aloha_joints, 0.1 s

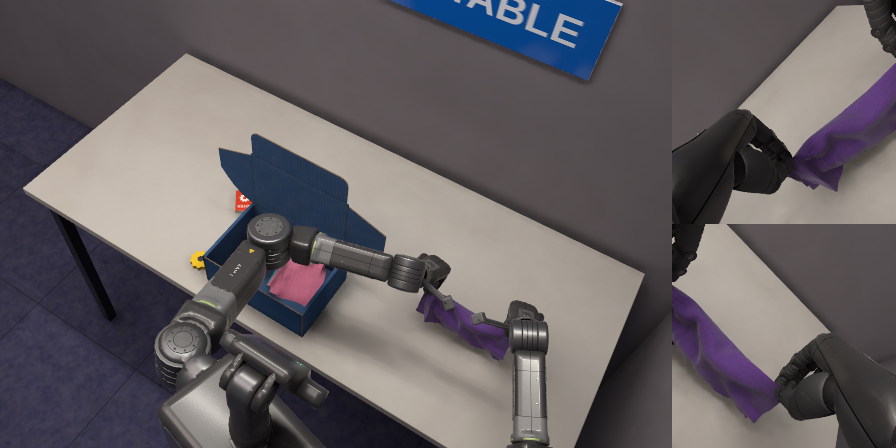R joints 75 29 -66 74 61 -62 16, 647 -124 937, 4 2 -100, 90 44 4, 0, tips 13 44 122, 18 55 125, 3 53 124, -13 50 122, -28 52 109. L joints 83 24 -82 88 44 -78 69, 598 68 937, 5 0 -100, -100 -5 -5, 0, tips 17 -47 121, 16 -59 126, 5 -50 123, -13 -48 122, -28 -50 110. Torso joints 283. Base. Camera -168 -320 2297, 43 40 -81, 72 -69 4
[1.449, 0.419, -1.437, 1.539, 0.768, -1.356, 1.211, 0.00, 0.017, -0.047, 0.121, 0.016, -0.059, 0.126, 0.005, -0.050, 0.123, -0.013, -0.048, 0.122, -0.028, -0.050, 0.110, 1.315, 0.503, -1.149, 1.289, 1.060, -1.077, 0.277, 0.00, 0.013, 0.044, 0.122, 0.018, 0.055, 0.125, 0.003, 0.053, 0.124, -0.013, 0.050, 0.122, -0.028, 0.052, 0.109, 0.283, 0.000, 0.000, 0.000]

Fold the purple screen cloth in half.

[1.472, 0.420, -1.419, 1.526, 0.791, -1.363, 1.179, 0.00, 0.019, -0.070, 0.109, 0.020, -0.037, 0.117, 0.005, -0.044, 0.120, -0.013, -0.048, 0.122, -0.028, -0.050, 0.110, 1.344, 0.491, -1.142, 1.274, 1.067, -1.098, 0.276, 0.00, 0.019, 0.071, 0.108, 0.020, 0.037, 0.117, 0.004, 0.048, 0.121, -0.013, 0.050, 0.122, -0.028, 0.052, 0.109, 0.283, 0.000, 0.000, 0.000]
